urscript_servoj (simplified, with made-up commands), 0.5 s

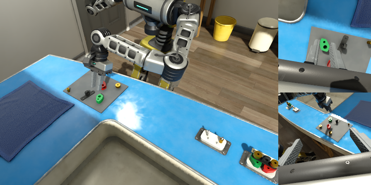R joints 8 57 58 138 -51 93 -3, 250 -246 323, 46 77 -44, 86 -50 2, 110. L joints 79 29 -74 103 -118 98 79, 494 101 108, 35 6 -93, 18 -98 1, 24. Torso joints 396. Base. Camera 784 671 688, -48 -51 -72, -71 70 -3
right: servoj([0.1350, 1.0008, 1.0098, 2.4132, -0.8936, 1.6150, -0.0548])
right: rq_move(0)
left: servoj([1.3772, 0.5106, -1.2916, 1.8028, -2.0584, 1.7180, 1.3711])
left: rq_move(200)
set_torso([0.396])
set_base([0.000, 0.000, 0.0000])

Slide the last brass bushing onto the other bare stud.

right: servoj([0.1349, 0.9999, 1.0096, 2.4132, -0.8934, 1.6146, -0.0552])
left: servoj([1.4178, 0.0868, -1.3627, 1.3331, -2.1489, 1.6467, 1.3626])
